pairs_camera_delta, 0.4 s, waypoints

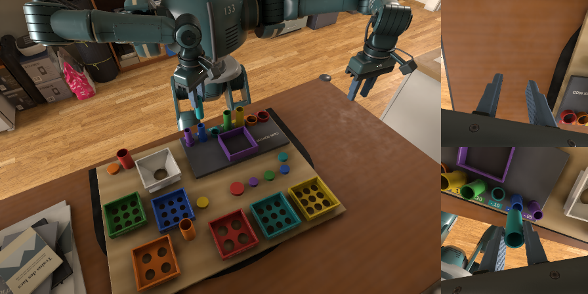R -67 -138 747, 4 63 77, -54 67 -52, 24. L 400 -154 728, 6 64 77, -95 27 -15, 33. Base. Camera 683, -5 -63 -77

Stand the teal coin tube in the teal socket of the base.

R: position x=+45 y=+29 z=+54 rotation rx=-0.1 ry=-2.3 rz=-3.6 grip=-24 | L: position x=+0 y=+1 z=+0 | base forward=+1 left=+0 turn_left=+0.0
